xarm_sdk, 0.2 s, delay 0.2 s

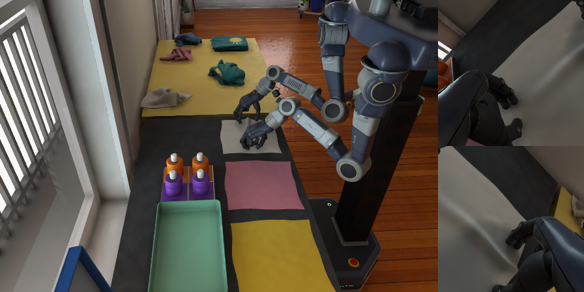R 395 -212 15, 2 0 -100, 99 15 2, 63, tips 14 5 124, 24 83 126, 6 84 125, -10 40 66, -21 39 59. L 392 -8 14, 2 0 -100, -99 15 -2, 22, tips 16 -34 121, 23 -71 124, 6 -71 123, -10 -40 63, -21 -39 57. Base. Camera 592 1098 848, -4 -80 -60, -100 5 0
right.set_servo_cartesian([394.9, -211.7, 15.1, 179.0, 0.2, 98.6])
right.set_gripper_position(558)
right.move_thumb(14.4, 5.4, 124.2)
right.move_index(23.7, 82.8, 125.8)
right.move_middle(6.3, 83.9, 125.5)
right.move_ring(-9.7, 39.9, 66.0)
right.move_little(-21.1, 38.6, 59.4)
left.set_servo_cartesian([392.5, -7.8, 13.6, -178.8, -0.1, -98.4])
left.set_gripper_position(198)
left.move_thumb(16.3, -33.6, 120.9)
left.move_index(23.0, -70.6, 124.3)
left.move_middle(6.2, -71.2, 122.7)
left.move_ring(-10.0, -40.1, 63.4)
left.move_little(-20.9, -39.1, 57.1)
base.move(0.0, 0.0, 0.0)

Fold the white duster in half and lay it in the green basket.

right.set_servo_cartesian([395.8, -211.7, 12.1, 178.7, 0.1, 98.6])
right.set_gripper_position(159)
right.move_thumb(15.9, 27.1, 121.1)
right.move_index(23.2, 74.2, 124.1)
right.move_middle(6.3, 74.4, 123.3)
right.move_ring(-9.7, 39.9, 63.0)
right.move_little(-20.6, 38.7, 56.8)
left.set_servo_cartesian([393.1, -7.9, 12.6, -178.7, -0.1, -98.4])
left.set_gripper_position(526)
left.move_thumb(14.9, -7.9, 124.5)
left.move_index(23.7, -83.6, 125.3)
left.move_middle(6.1, -82.3, 125.5)
left.move_ring(-10.1, -40.2, 65.8)
left.move_little(-21.2, -39.1, 59.4)
base.move(0.1, 0.0, 0.0)
